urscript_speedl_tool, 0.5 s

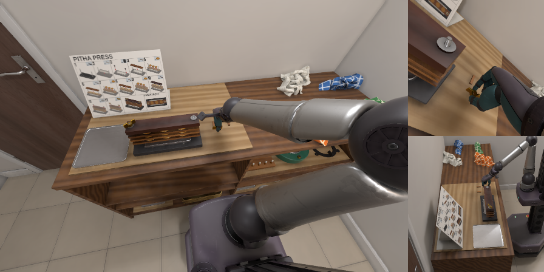R 62 527 458, 0 100 0, -18 0 98, 6, tips 15 31 124, 16 60 125, 7 44 69, -10 41 61, -21 40 55. Base. Camera 599, 0 79 61, 100 0 0

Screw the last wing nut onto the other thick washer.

speedl(in_tool([0.000, 0.000, -0.015, 0.00, 0.00, 0.00]), a=5)
rq_move(255)
set_thumb([0.000, 0.000, 0.000])
set_index([0.000, 0.000, 0.000])
set_middle([0.000, 0.000, 0.000])
set_ring([0.000, 0.000, 0.000])
set_little([0.000, 0.000, 0.000])
set_base([0.000, 0.000, 0.000])
